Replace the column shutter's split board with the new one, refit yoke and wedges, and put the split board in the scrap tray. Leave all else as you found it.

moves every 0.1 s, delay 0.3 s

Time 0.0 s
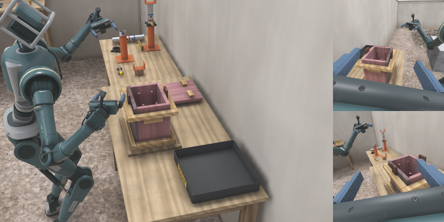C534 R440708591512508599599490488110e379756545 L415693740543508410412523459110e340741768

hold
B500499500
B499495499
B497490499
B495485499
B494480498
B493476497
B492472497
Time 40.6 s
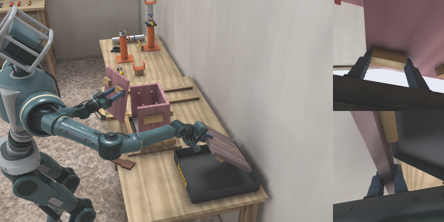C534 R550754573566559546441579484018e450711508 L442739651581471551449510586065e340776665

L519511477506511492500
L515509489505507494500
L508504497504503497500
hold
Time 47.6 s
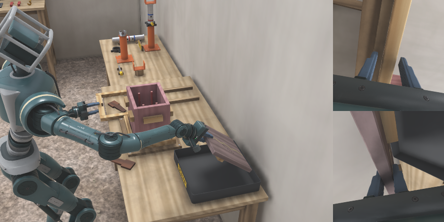C534 R550754573566559546441579484018e450711508 L399807722591499542499400500044e301749701

hold
L499500500500500500460
L499500500500500500460
L499500500500500500460
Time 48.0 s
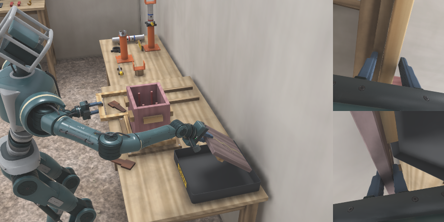C534 R550754573566559546441579484018e450711508 L400807723591499542499400500044e303750701

hold
hold
hold
L500499500
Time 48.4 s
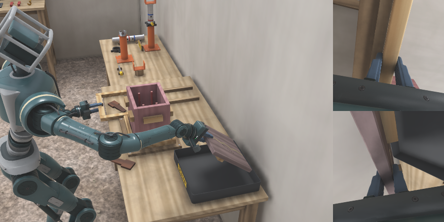C534 R550754573566559546441579484018e450711508 L400807723591499542499400500025e302750701

L500488500
L501473499501499499500e493483510
L504456497501497494500
L509447492501495490500
L512444489501494486500
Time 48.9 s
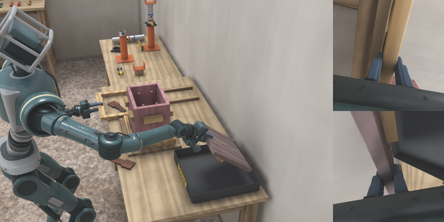C534 R550754574566559546441579484018e450711508 L400802723590501543501400500025e300746704

L513445486501493484500
L513447483500492483500
L513448481500493483500
L513449478500495484500
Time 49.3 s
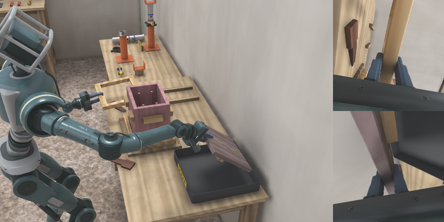C534 R550754573566559546441579484018e450711508 L405777717583485553483402499025e299743705

L514451475500496486500e516514495
L515456471499498489500e518514494
L518460467499500492500e520516493
L520465464500502496500
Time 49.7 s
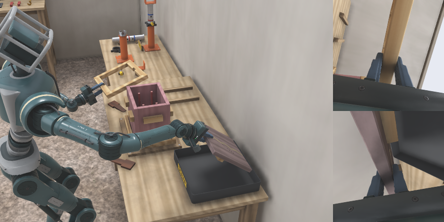C534 R550754573566559546441579484018e450711508 L410758709574471560465406498025e304749702

L523470461501504500500
L526476458501505503500
L528480457501506506500e534516487
L530484456501506508500e537514487
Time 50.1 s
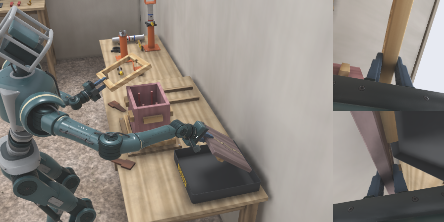C534 R550754573566559546441579484018e450711508 L419744694574470560462408501025e313756699

L531487456502506508500e540513484
L531490456503506509500e542511481
L532493456503507510500e543508480
L532496457502507511500e544505478
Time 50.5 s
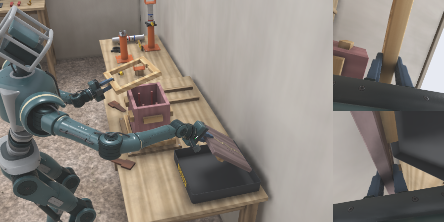C534 R550754573566559546441579484018e450711508 L432737675583481553475403503025e330763692

L531499459502506510500e541502477
L525501468502504508500e532500481
L517503478502503505500
L508502489
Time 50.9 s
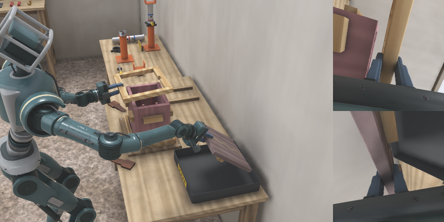C534 R550754573566559546440579484018e450711508 L447736657589497545495400502025e349765683

hold
hold
hold
hold
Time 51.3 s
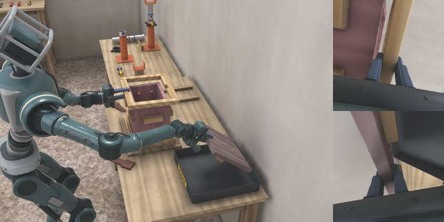C534 R550754573566559546441579484018e450711508 L452738651591501542501400501025e355765679

L497503500501500498500
L495508499501500497500
L495511499
L497511500
L499513500
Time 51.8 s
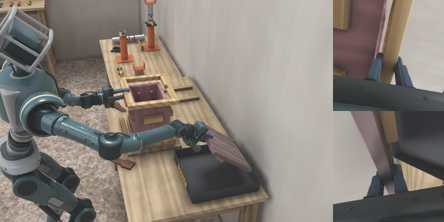C534 R550754573566559546441579484018e450711508 L451740650591500542500400500025e353766679

L499515500
L499519500
L499521500
L499520500
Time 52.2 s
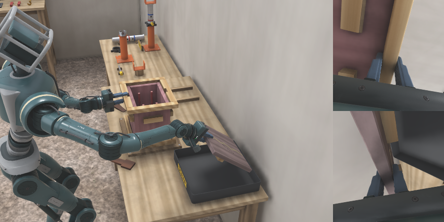C534 R550754573566559546441579484018e450711508 L450747650591500542500400500025e350768678

L499516500501500498500
L499509499
hold
L499499500
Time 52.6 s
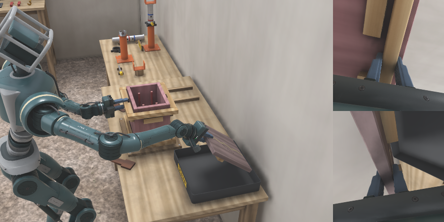C534 R550754573566559546441579484018e450711508 L450755650591500542499400500025e347769678

hold
L499500500501500500523
hold
L499500500
hold
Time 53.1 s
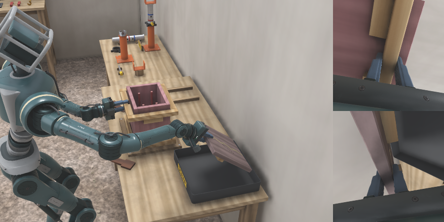C534 R550754573566559546441579484018e450711508 L450756650591499542498400500025e346769677

hold
hold
L497500499e500498503
L487500494
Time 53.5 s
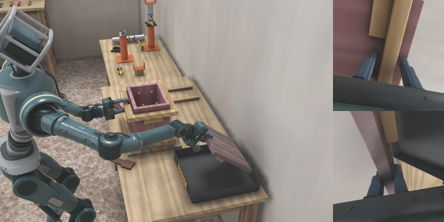C534 R550754573566559546441579484018e450711508 L450756650591498542498400499048e346769677

L476500490499500500500
L470503492494501505500
L470507498489501510500
L474511507487500512500
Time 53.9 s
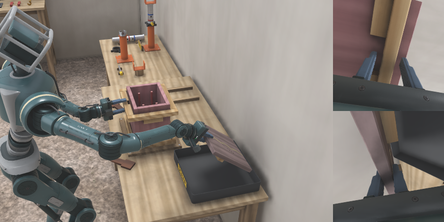C534 R550754573566559546441579484018e450711508 L445756648591499542499400500048e344770678

L477514517487500513500e482496514
L480516524487500514500e482491521
L483517529488499514500
L485517533488499514500
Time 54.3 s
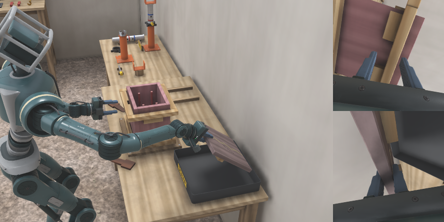C534 R550754573566559546441579484018e450711508 L433761651589522540516403517048e335770681

L486518535488499515500
L488518536487499515500
L490518538487500514537
L491519539487500514500
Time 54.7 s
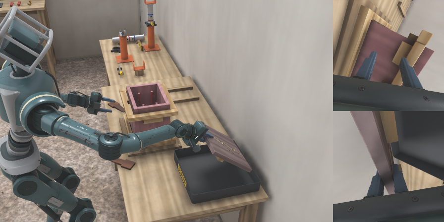C534 R550754573566559546441579484018e450711508 L427768664581547534536413535048e326764691

L492519540487500514500
L493518540486500513500
L494518540485501513500
L495517541485501512500
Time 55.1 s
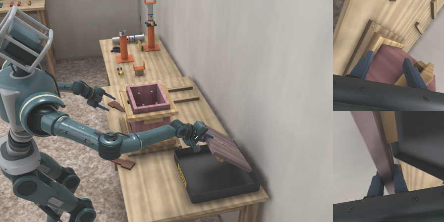C534 R550754573566559546441579484018e450711508 L423776681569569523552431550070e319754702

L496517541484501510500
L497517542483501509500
L496516542483502508500
L495515542482502506500
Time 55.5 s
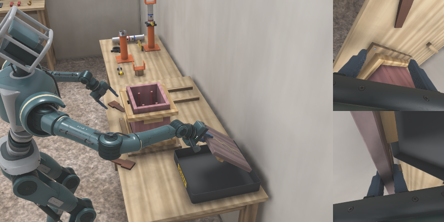C534 R550754573566559546441579484018e450711508 L421784699555583505563454562085e316744708

L492515543481501505500
L489515543482501505500
L487515541483502505500
L487513532487501505500
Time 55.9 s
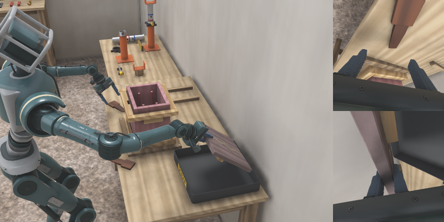C534 R550754573566559546441579484018e450711508 L418792721546586478569482570085e320742710

L489509522491501505500
L493505511
L498502504499500502500
hold
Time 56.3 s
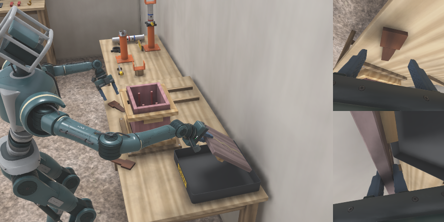C534 R550754573566559546441579484018e450711508 L414796732540584462571498571085e331742710

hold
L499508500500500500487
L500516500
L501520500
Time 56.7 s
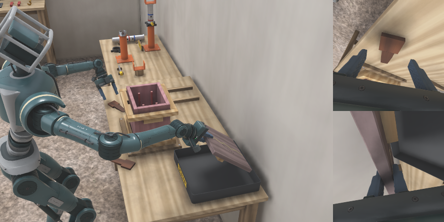C534 R550754573566559546441579484018e450711508 L414796733538584461571500570085e333741710

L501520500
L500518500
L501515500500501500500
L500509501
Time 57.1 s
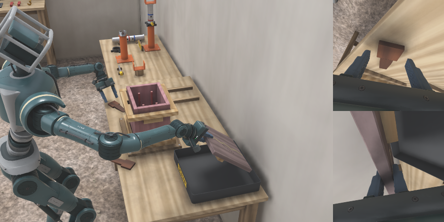C534 R550754573566559546441579484018e450711508 L414805733538584461571500570072e336744708

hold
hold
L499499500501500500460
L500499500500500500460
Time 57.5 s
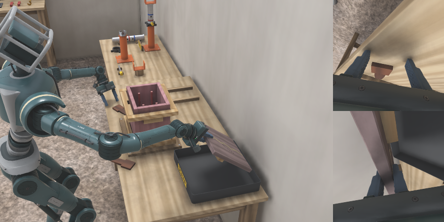C534 R550754573566559546441579484018e450711508 L414808734538584460572500570072e339745707

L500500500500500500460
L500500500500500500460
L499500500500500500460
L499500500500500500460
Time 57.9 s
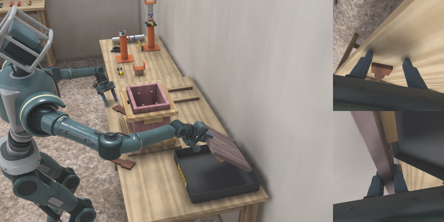C534 R550754573566559546441579484018e450711508 L415808734538584461572500570052e339745707

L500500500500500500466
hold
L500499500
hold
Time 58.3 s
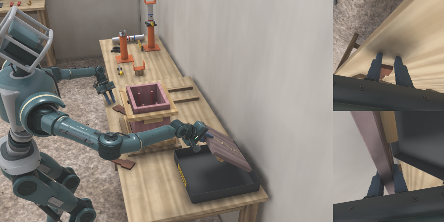C534 R550754573566559546441579484018e450711508 L414808734538584461572500570016e339745707

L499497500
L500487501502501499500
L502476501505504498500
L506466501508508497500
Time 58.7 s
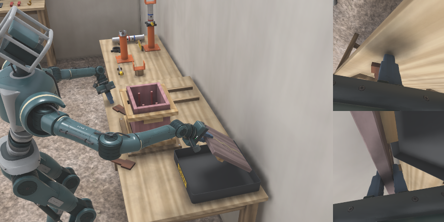C534 R550754573566559546441579484018e450711508 L414808734538584461572500570000e338745707

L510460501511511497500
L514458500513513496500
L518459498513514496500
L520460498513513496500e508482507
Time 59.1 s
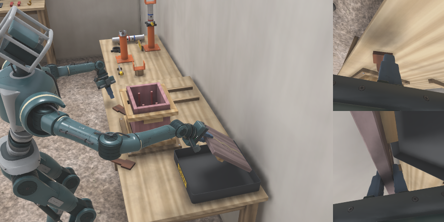C534 R550754573566559546441579484018e450711508 L417794734537587467579490561000e334741710

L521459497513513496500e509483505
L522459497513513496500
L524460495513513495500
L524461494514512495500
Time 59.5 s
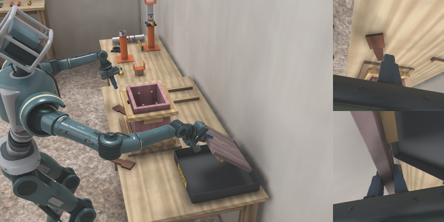C534 R550754573566559546441579484018e450711508 L425777733536591478588475541000e337734713

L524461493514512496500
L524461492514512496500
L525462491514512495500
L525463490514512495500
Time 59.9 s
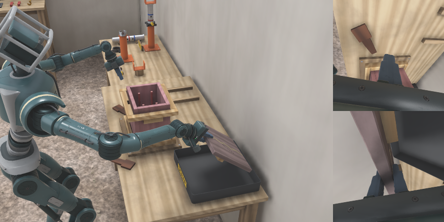C534 R550754573566559546441579484018e450711508 L437757730539592491592462514000e345728713

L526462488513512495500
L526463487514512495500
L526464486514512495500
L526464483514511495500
